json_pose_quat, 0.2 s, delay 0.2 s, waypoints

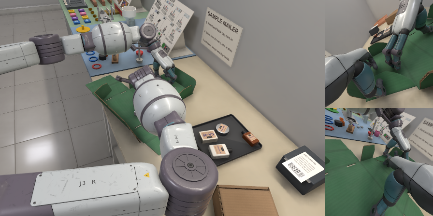R 802 12 -3, -2 10 -100, 90 44 3, 119, tips 21 -45 129, 30 160 130, 6 161 131. L 967 55 9, 2 -16 -99, -12 98 -16, 23, tips 26 -29 131, 25 -90 135, 9 -54 93. Base. Camera 285 -591 690, 53 51 -68, 73 -68 6
{"right": {"position": [0.802, 0.012, -0.003], "rotation": [0.033, -0.528, -0.848, -0.037], "gripper": 0.119, "thumb": [0.021, -0.045, 0.129], "index": [0.030, 0.160, 0.130], "middle": [0.006, 0.161, 0.131]}, "left": {"position": [0.967, 0.055, 0.009], "rotation": [0.007, -0.060, 0.995, -0.079], "gripper": 0.023, "thumb": [0.026, -0.029, 0.131], "index": [0.025, -0.090, 0.135], "middle": [0.009, -0.054, 0.093]}, "base": [0.000, 0.000, 0.000]}

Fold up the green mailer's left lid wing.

{"right": {"position": [0.804, 0.012, -0.016], "rotation": [0.025, -0.526, -0.849, -0.050], "thumb": [0.021, -0.037, 0.135], "index": [0.030, 0.159, 0.131], "middle": [0.007, 0.156, 0.134]}, "left": {"position": [0.969, 0.055, 0.003], "rotation": [0.006, -0.060, 0.995, -0.081], "gripper": 0.026, "thumb": [0.024, -0.026, 0.134]}, "base": [-0.001, 0.000, 0.000]}
